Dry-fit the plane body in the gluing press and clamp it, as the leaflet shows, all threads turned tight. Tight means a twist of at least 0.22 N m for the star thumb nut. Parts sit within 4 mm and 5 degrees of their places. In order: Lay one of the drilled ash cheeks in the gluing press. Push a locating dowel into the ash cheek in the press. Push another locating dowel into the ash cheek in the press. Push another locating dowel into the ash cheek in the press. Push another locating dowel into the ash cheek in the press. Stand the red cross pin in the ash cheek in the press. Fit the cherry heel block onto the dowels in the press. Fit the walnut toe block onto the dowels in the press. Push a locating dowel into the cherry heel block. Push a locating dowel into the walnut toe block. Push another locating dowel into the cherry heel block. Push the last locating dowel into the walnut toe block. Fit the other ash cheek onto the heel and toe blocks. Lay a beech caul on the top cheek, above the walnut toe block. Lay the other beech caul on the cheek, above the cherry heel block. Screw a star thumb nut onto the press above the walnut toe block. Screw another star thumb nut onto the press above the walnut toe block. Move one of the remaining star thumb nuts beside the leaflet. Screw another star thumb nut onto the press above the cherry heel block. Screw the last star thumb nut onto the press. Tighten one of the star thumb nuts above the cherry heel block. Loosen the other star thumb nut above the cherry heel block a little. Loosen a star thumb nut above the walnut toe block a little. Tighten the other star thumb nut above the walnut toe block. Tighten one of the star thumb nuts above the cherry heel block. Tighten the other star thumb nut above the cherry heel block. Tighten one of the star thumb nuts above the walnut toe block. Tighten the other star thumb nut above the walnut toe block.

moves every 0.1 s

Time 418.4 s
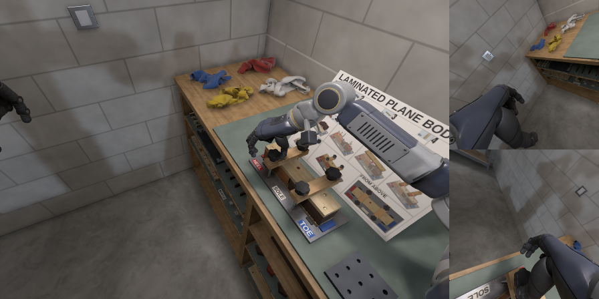C546 R526613354501600500407500537065t505499623i524579625m506579625r490540566l479539559e602580293 L402562322500600501500501400044t515494624i515413625m506456574r490460566l479461559e370555239 E500546

R483500516500492501500t514510501
R497500523500492501500t504517500
R513500518501492501500t493518500
R524501509502492500500t482517501
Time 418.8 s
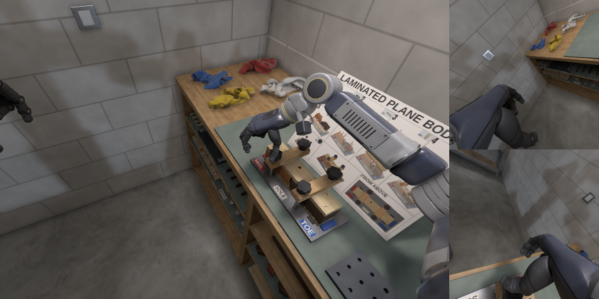C546 R525612359500600499404500527051t540513622i524579625m506579625r490540566l479539559e599580298 L403563323500600501500501400044t515494624i515413625m506456574r490460566l479461559e372555240 E500546

R526503496501491500500t478507502e509501492
R522504486501491500500t475495503e512501489
R510504482501491500500t475484504
R497504484501491500500t476476504
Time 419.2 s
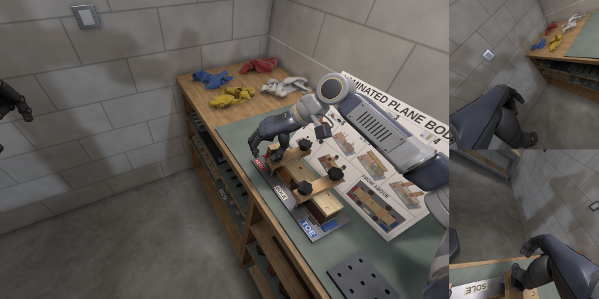C546 R529612353500600500401500516032t527532621i524579625m506579625r490540566l479539559e602581294 L403563323500600501500501400044t515494624i515413625m506456574r490460566l479461559e372555240 E500546

R486505494500491500500t476476502
R481504506500492500500t479480499
R488503517500492500500t481487497
R500502525501492500500t479495497
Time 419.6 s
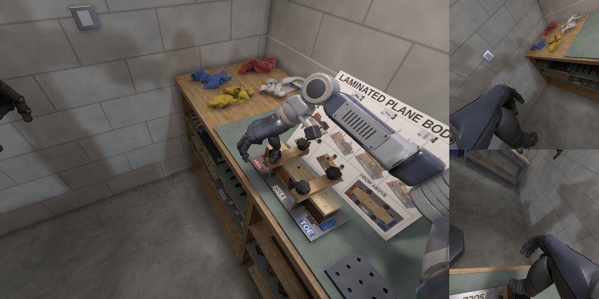C546 R522613353500600499400500505053t521511624i524579625m506579625r490540566l479539559e596581300 L403562323500600501500501400044t515494624i515413625m506456574r490460566l479461559e371555241 E500546

R515502525502494500500t476495497
R528504516t479489497e503496499
R527502497t495491499
R520499483500499501500t511503502
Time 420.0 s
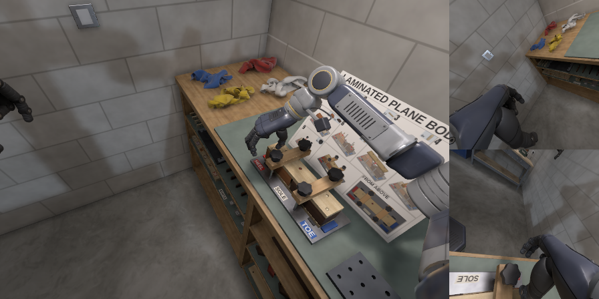C546 R529614357500600500400500501058t497506622i524579625m506579625r490540566l479539559e597579297 L403563322500600500500500400044t515494624i515413625m506456574r490460566l479461559e371555238 E500546

R509498483t516507503
Rt514507502
hold
Rt505504500
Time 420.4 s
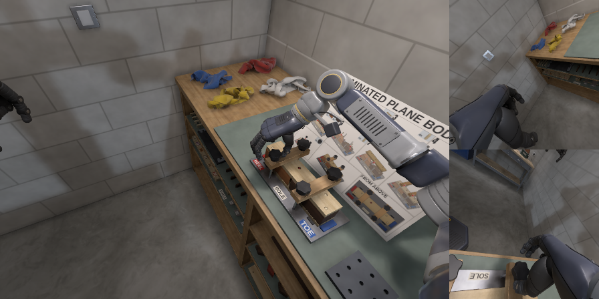C546 R532613354500600500400500500054t512510624i524579625m506579625r490540566l479539559e599581296 L403563322500600500500500400044t515494624i515413625m506456574r490460566l479461559e371555239 E500546

R500500499500499500500t504501500i500497500m500497500
R503498498500491500500i500495500m500496500
R506497498500481500500t502500500i500495500m500496500
R507497499500478500500i500495500m500496500
